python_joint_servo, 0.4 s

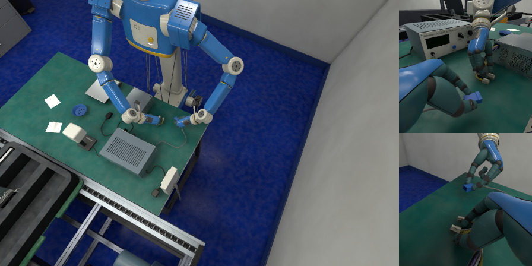R joints 53 4 -79 50 111 -56 -49, 381 161 17, -50 -3 -87, -6 100 0, 8, tips 15 31 124, 15 64 126, 6 44 74. L joints -12 60 -21 96 115 -47 -36, 350 288 49, -31 -58 -75, -89 45 2, 5, tips 15 -32 124, 16 -60 125, 6 -45 62. Torso joints 662. Base. Camera 881 613 1297, -37 -12 -92, -40 92 5
right.servo_j([0.928, 0.063, -1.382, 0.873, 1.933, -0.985, -0.854])
right.gripper.move(0.008)
right.move_thumb(0.015, 0.031, 0.124)
right.move_index(0.015, 0.064, 0.126)
right.move_middle(0.006, 0.044, 0.074)
left.servo_j([-0.213, 1.043, -0.360, 1.668, 2.004, -0.829, -0.633])
left.gripper.move(0.005)
left.move_thumb(0.015, -0.032, 0.124)
left.move_index(0.016, -0.060, 0.125)
left.move_middle(0.006, -0.045, 0.062)
torso.move(0.662)
base.move(0.000, 0.000, 0.000)

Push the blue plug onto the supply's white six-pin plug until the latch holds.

right.servo_j([0.933, 0.038, -1.379, 0.833, 1.938, -1.020, -0.892])
right.gripper.move(0.005)
right.move_index(0.016, 0.059, 0.126)
right.move_middle(0.006, 0.043, 0.074)
left.gripper.move(0.000)
left.move_thumb(0.018, -0.051, 0.118)
left.move_index(0.018, -0.042, 0.118)
left.move_middle(0.006, -0.044, 0.063)
